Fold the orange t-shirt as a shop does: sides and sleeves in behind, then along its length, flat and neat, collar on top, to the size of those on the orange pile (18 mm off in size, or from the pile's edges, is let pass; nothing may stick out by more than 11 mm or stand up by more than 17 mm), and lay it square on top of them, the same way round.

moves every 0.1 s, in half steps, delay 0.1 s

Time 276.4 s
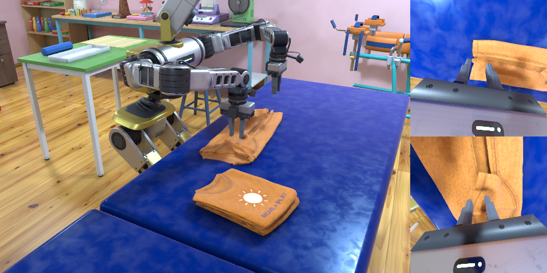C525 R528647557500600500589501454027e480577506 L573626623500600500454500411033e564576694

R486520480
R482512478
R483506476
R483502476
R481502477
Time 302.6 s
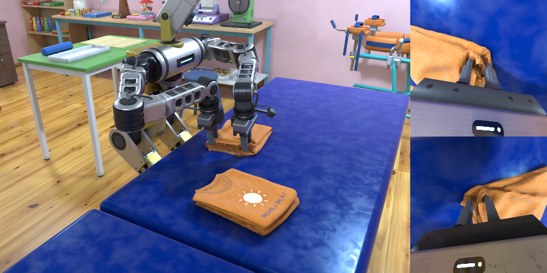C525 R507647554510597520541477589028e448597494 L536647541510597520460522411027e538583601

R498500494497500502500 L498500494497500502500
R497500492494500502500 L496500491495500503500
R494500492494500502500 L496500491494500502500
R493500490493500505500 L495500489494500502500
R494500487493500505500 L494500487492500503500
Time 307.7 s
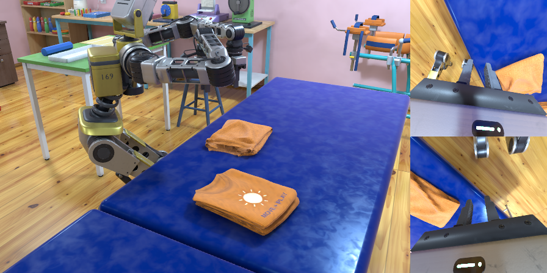C525 R499621618500600500452500588028e515581551 L528621634500600500548500412027e475569686

L500500497 B490500530
R502500499 B493500520
R502500499 B496500510
R500500497 B498500501
L502500499 B497500491
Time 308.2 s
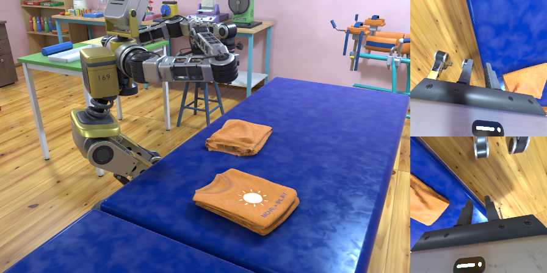C525 R495621623500600500445500583028e516581556 L523621642500600500555500417027e468569688

B494500481
L499500498 B490500471
L499500498 B487500462
L500500497 B484501453
R499500498 B482501446
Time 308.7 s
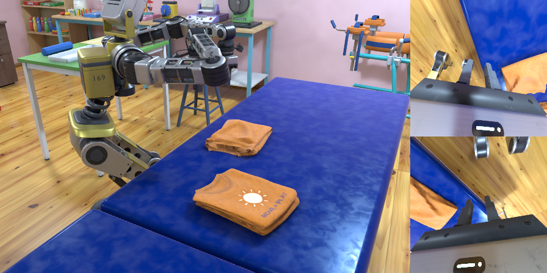C525 R491621613500600500453500588028e503581541 L520621628500600500547500412027e470569678

L499500498 B480501439
B478501433
B476502427
B474502423
B473502420
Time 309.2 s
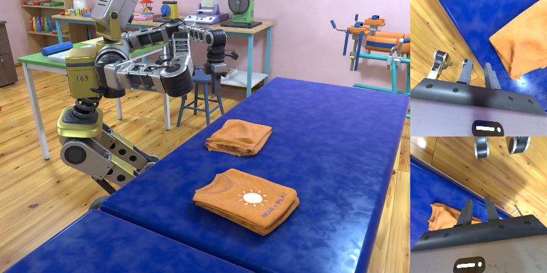C525 R474621590500600500476500597028e467582516 L507621597500600500524500403027e470570657

L499500498 B473502418
B473502417
B472502418
R499500498 B473502419
B474502422
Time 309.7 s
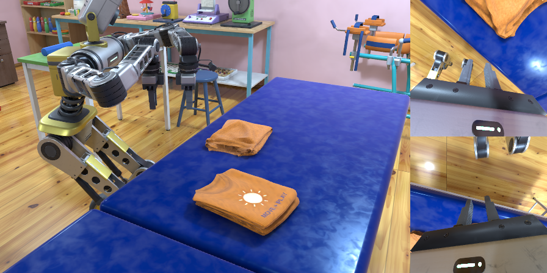C525 R447621567500600501507499600028e418582500 L480621565500600501494501400027e463570632

B476502426
B477501431
B479501436
B481501443
R503500500 L501500502 B483501451
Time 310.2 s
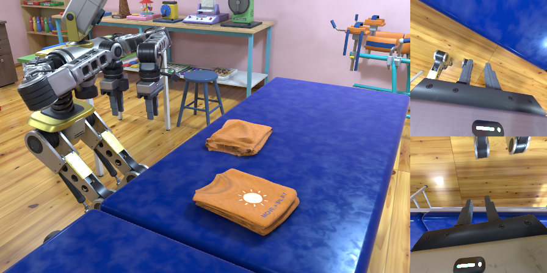C525 R419621555500600500532499595028e376582497 L451621544500600501468501405027e452570615

B486501459
L503500500 B490500468
R501500502 B493500477
B496500487
L501500502 B499500494
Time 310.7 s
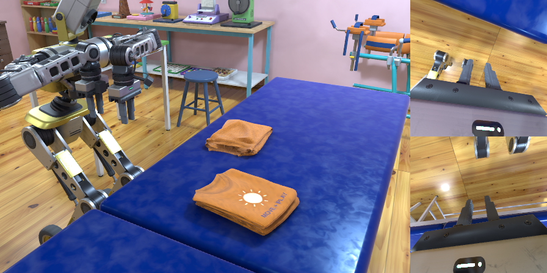C525 R405621552500600500544499590028e358582500 L435621538500600500456500410027e447570608

B503500492
B507500481
B512500469
L499500498 B516499458
B520499448
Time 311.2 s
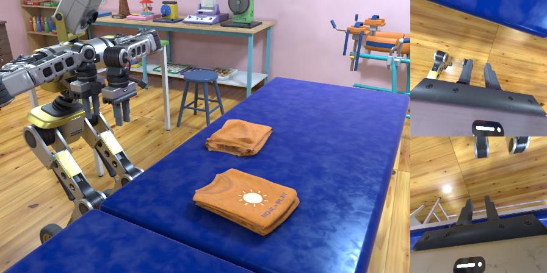C525 R403621548500600500550500587028e351581498 L432621531500600500450500413027e449569599

R499500498 B523499439
B526498433
L499500498 B528498427
B529498423
B530498421
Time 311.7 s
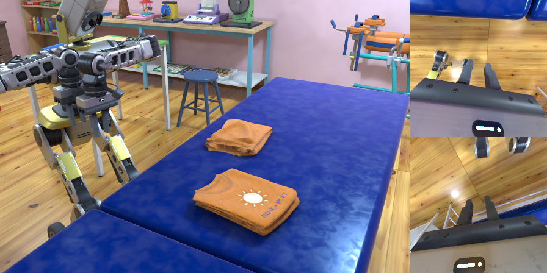C525 R393621531500600500569500572028e329582496 L417621508500600500431500428027e449570569

B530498421
B529498422
B528498425
B527498429
B525498436
